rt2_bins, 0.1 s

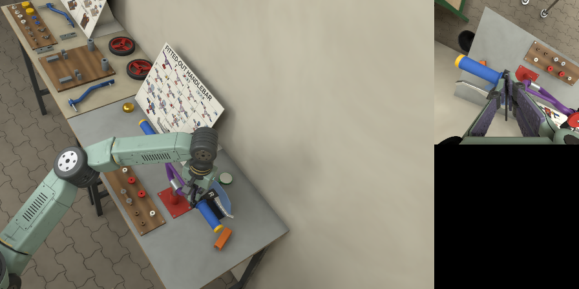R 805 -47 256, 0 0 -100, -47 88 0, 4. Base. Camera 404 -501 1263, 44 45 -78, 82 -56 14

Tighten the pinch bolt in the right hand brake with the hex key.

0 128 128 128 128 128 123 255 128 128 128
